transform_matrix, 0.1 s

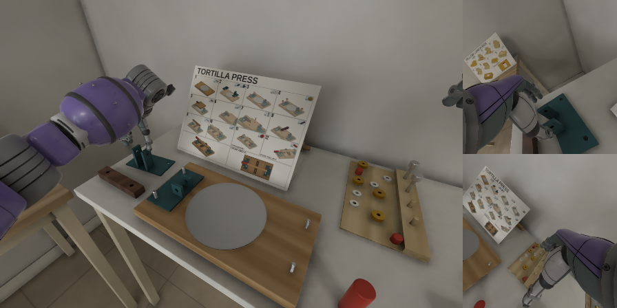R 444 -194 346, 0 0 -100, 100 0 0, 96, tips 15 -12 123, 21 106 124, 4 106 125, -13 107 122. L 622 431 95, 0 0 -100, -15 -99 0, 65, tips 15 -7 124, 24 -87 126, 6 -87 125, -10 -40 66. Base. Camera 178 22 446, 78 20 -59, 25 -97 0
right matrix: 0.001 1.000 0.002 0.444 1.000 -0.001 0.002 -0.194 0.002 0.002 -1.000 0.346; gripper: 0.096; thumb: 0.015 -0.012 0.123; index: 0.021 0.106 0.124; middle: 0.004 0.106 0.125; ring: -0.013 0.107 0.122
left matrix: 0.989 -0.149 -0.001 0.622 -0.149 -0.989 -0.001 0.431 0.000 0.001 -1.000 0.095; gripper: 0.065; thumb: 0.015 -0.007 0.124; index: 0.024 -0.087 0.126; middle: 0.006 -0.087 0.125; ring: -0.010 -0.040 0.066
base: 0.000 0.000 0.000

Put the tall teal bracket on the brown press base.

right matrix: 0.001 1.000 0.001 0.444 1.000 -0.001 0.002 -0.194 0.002 0.001 -1.000 0.346
left matrix: 0.989 -0.149 -0.001 0.623 -0.149 -0.989 -0.002 0.430 0.000 0.002 -1.000 0.095; ring: -0.009 -0.040 0.066
